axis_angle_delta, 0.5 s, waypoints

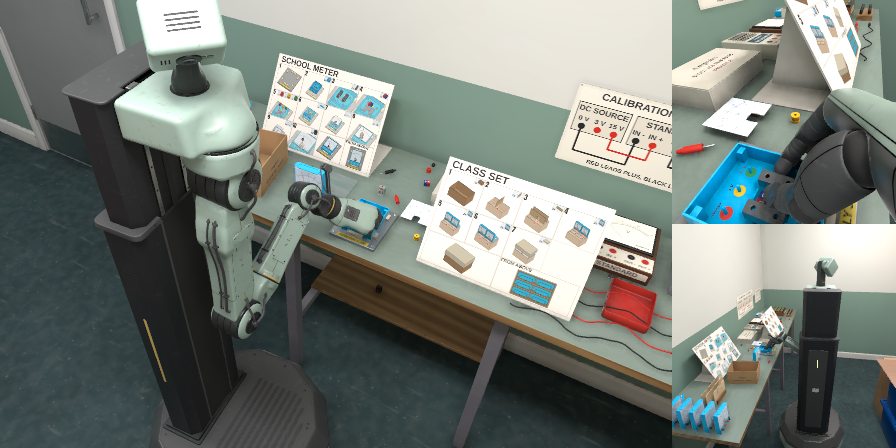R 235 434 840, 1 62 -78, 100 1 2, 4, tips 21 40 149, 21 71 150, 8 54 77, -14 51 69. Base. Camera 626 -711 1947, -29 67 -68, 91 42 2

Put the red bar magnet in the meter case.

position: 0.0 0.0 0.2; rotation: 0.17 -0.42 -0.89 0.3; gripper: 0.6; thumb: 0.0 -0.2 0.0; index: -0.1 0.4 0.0; middle: 0.0 -0.2 0.4; ring: 0.0 -0.2 0.5
base: 0.0 0.0 0.0
